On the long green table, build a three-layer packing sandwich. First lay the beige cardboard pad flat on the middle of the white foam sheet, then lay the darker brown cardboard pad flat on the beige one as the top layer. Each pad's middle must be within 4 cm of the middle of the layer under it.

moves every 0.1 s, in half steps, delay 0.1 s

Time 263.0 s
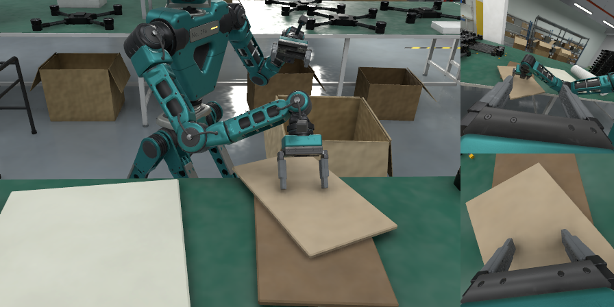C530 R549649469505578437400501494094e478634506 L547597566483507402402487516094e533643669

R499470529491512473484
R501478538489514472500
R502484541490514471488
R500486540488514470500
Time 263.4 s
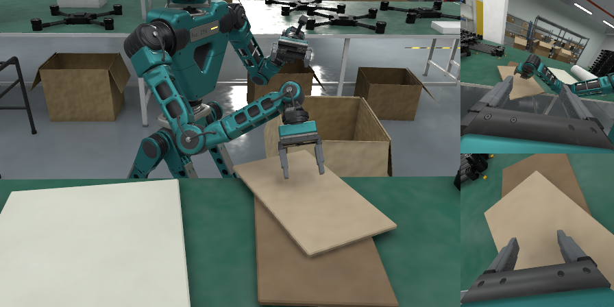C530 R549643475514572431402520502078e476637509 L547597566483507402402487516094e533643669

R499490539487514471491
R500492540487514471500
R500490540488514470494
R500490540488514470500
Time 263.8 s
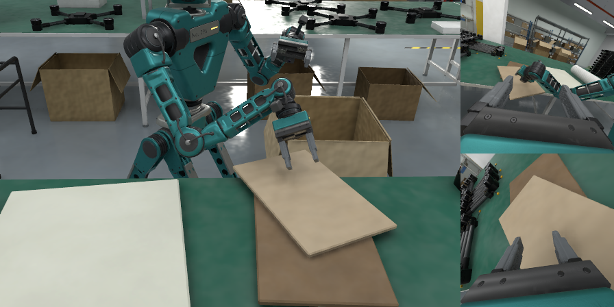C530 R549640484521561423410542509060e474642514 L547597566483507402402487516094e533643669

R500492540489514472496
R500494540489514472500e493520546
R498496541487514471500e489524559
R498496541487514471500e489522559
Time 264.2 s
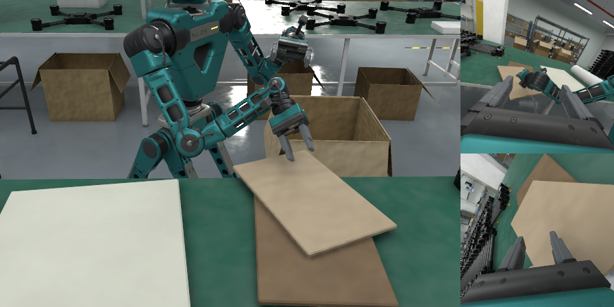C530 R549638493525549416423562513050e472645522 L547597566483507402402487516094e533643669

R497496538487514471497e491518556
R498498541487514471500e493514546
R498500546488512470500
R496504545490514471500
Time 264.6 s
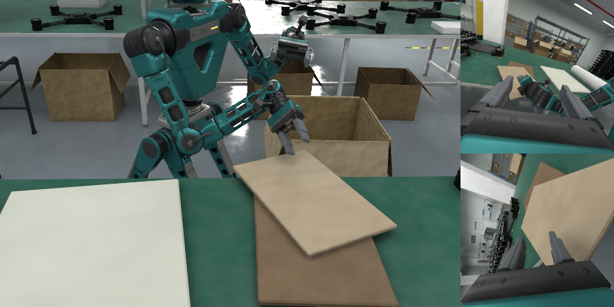C530 R548637502525534409440579514047e471649534 L547597566483507402402487516094e533643669

R495504547489514472500
R498504546488512474500e506498514
R497506543490512475500e513494502
R496504531493510479500e514494498
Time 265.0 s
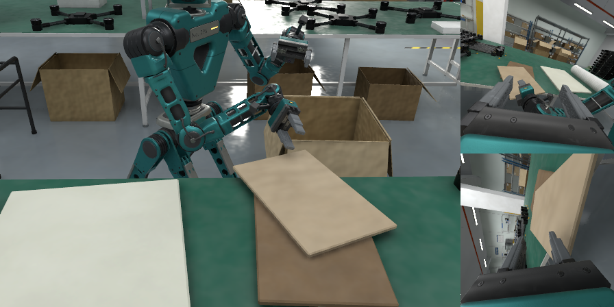C530 R548638512522521405460591511047e471650539 L547597566483507402402487516094e533643669

R497502521495506487500e510494498
R500502509496504494500e507496499
hold
R500500500
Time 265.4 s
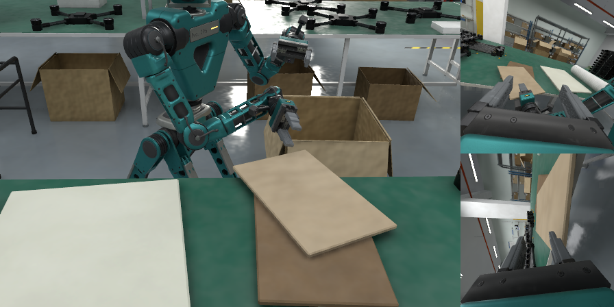C530 R547639517518514403472596509047e473649539 L547597566483507402402487516094e533643669

hold
R497502501
R485508513499500497500
R473514523497500492497e481508497
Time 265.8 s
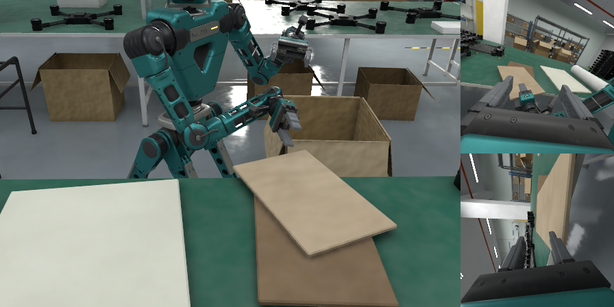C530 R547639517518514403472596509047e473649539 L547597566483507402402487516094e533643669

R476532517495502482500e480508495
R486546506492504471500e482508500
R492554503489504468496e485508504
R495550496490504471500e488506505
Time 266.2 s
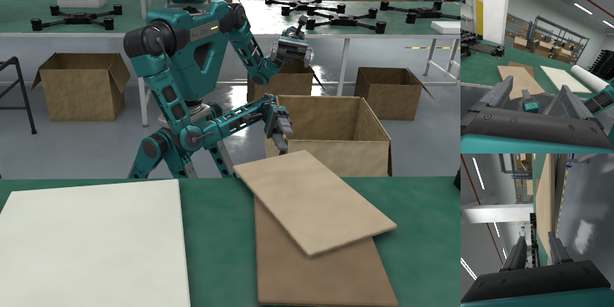C530 R542645521518508402485599505044e469651539 L547597566483507402402487516094e533643669

R502532470494502481500e487504505
R509514446497502492495e482506505
R510506438e485506499
R510502443502500501489e488504497
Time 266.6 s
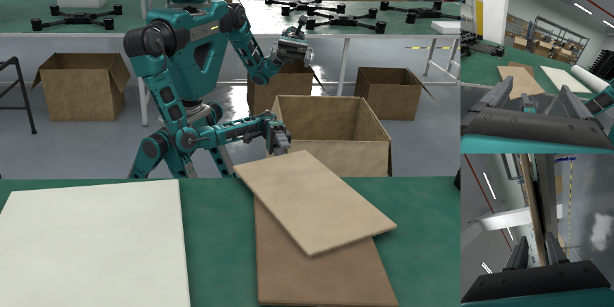C530 R543652515517499401500600499037e466652540 L547597566483507402402487516094e533643669

R507498454e493500492
R504498469
R504500482
hold
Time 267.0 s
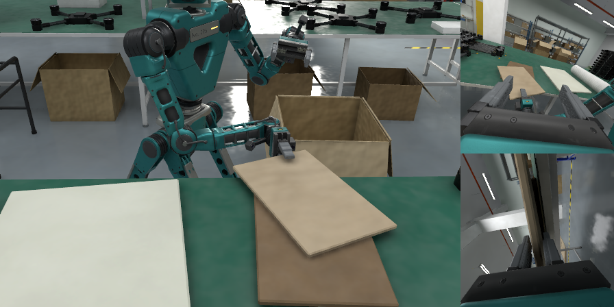C530 R544653504517500401500600500026e464652538 L547597566483507402402487516094e533643669

hold
R499500502500500500483
hold
hold
hold
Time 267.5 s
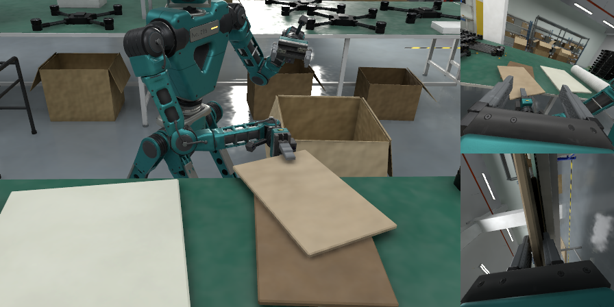C530 R544653504517500401500600500022e464652538 L547597566483507402402487516094e533643669

hold
hold
R500496500
R498480499
R496462498
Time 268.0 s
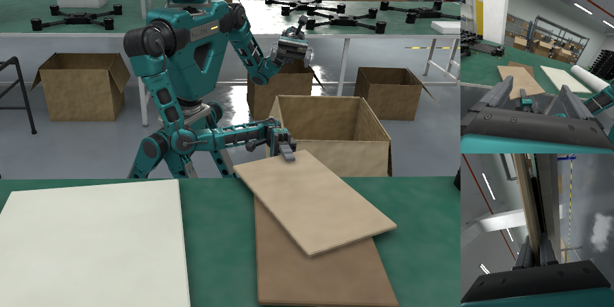C530 R544653504517500401500600500016e464652538 L547597566483507402402487516094e533643669

R488450497
R480444495
R478454494
R483466494
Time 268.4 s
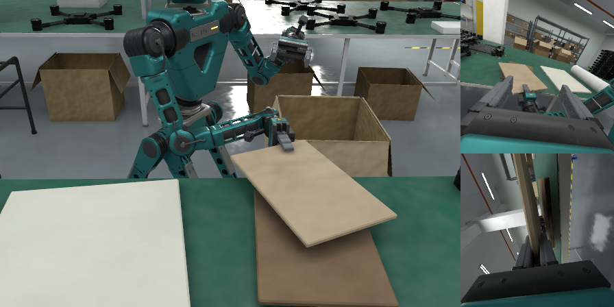C530 R542643503517501401500600501016e463653536 L547597566483507402402487516094e533643669

R490482497
hold
hold
hold
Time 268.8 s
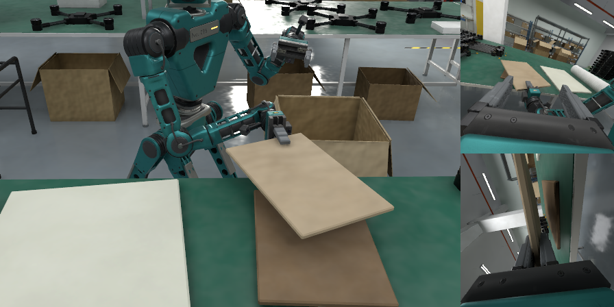C530 R540638502517501401500600501016e461653535 L547597566483507402402487516094e533643669

R478496489
R453494477498502499500
R431492464498506499500
R416490457500506500500
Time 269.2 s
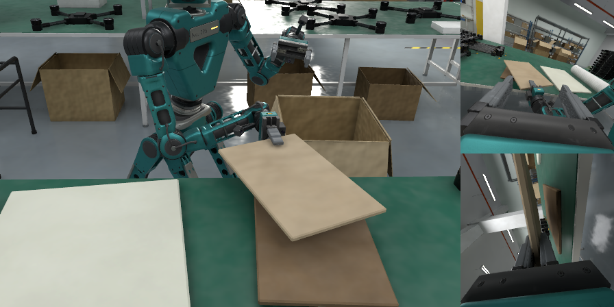C530 R533638499516501401500600501016e457654534 L547597566483507402402487516094e533643669

R409490453500506500500e419508489
R407488454500508500500e416504494
R405488453499508502500
R405490453500508500500
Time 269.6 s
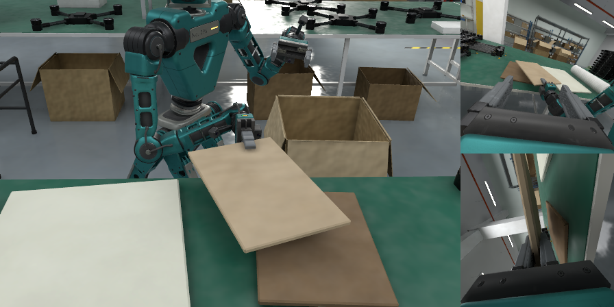C530 R513635489511503401499600503016e440655530 L547597566483507402402487516094e533643669

R405492453498508499500
R407492454500508500500
R408492452500508500500e413466468
R406494452500508500500e410456469
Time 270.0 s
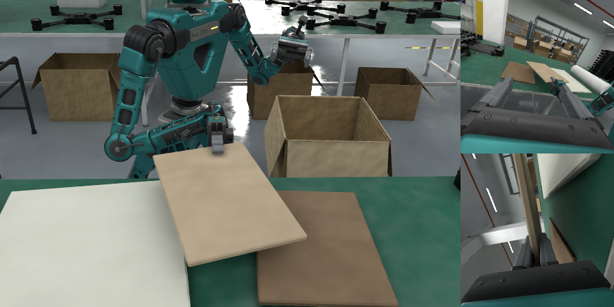C530 R492633478506504400499600504016e420651525 L547597566483507402402487516094e533643669

R403496452502508501500e408448475
R404498455502508501500e410438480
R405498453501508503500
R405500453501508503500
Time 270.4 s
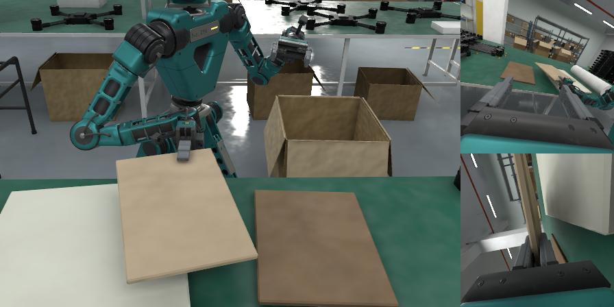C530 R471633468501506400499600506016e399639518 L547597566483507402402487516094e533643669

R405500453502508501500
R405500453502508501500
R403502452502510501500
R403506452502510501500e447450563
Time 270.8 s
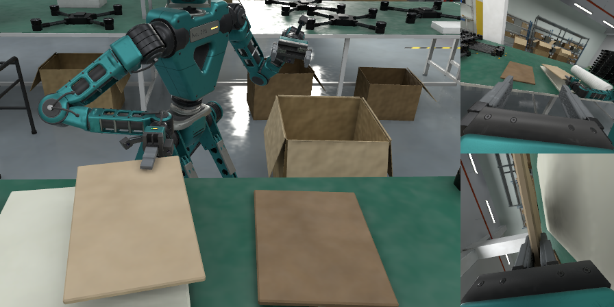C530 R450633457497509400498600509016e381621518 L547597566483507402402487516094e533643669

R408510455502508501500e465486594
R417516464502508501500e483510599
R444526477504506502500e501526574
R472532489504504502500e512532548
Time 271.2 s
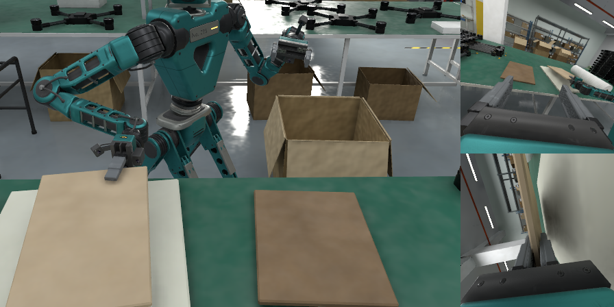C530 R432635449492512401498599512016e373614534 L547597566483507402402487516094e533643669

R490522497e511522523
Re505508509
hold
hold
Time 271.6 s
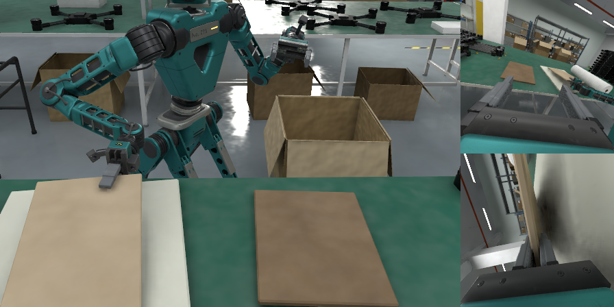C530 R430639448491513401498599513016e374618541 L547597566483507402402487516094e533643669

R500500500500500500510
R500500500500500500508
hold
hold
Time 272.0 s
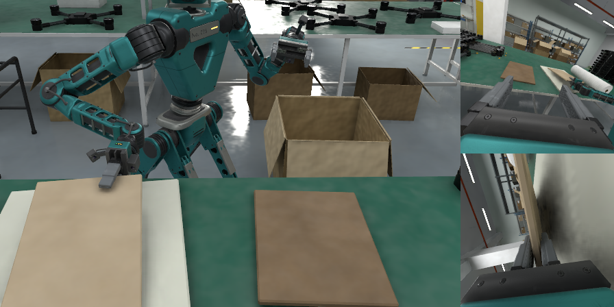C530 R431639448491514401498599514024e374618540 L547597566483507402402487516094e533643669

R500502500504500502506e503504504
R501502498512500503500e505510507
R499504497521502503520e505510504
R499504497527502504500e504504493
